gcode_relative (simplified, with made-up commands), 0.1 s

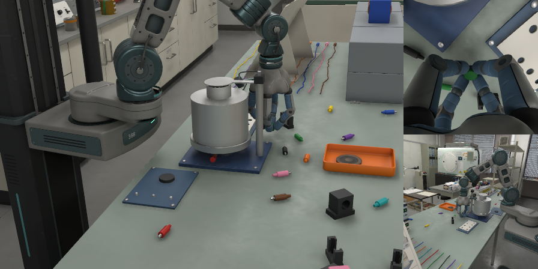R 497 168 38, 0 0 -100, -14 99 0, 15, tips 0 -17 156, 17 0 156, 0 17 156, -18 0 156. Base. Camera 904 -1099 567, -40 83 -39, 91 42 -4

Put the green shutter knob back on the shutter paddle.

G91 G1 X-0.3 Y-1.0 Z21.8 A0.0 B0.0 C0.0 S0.4
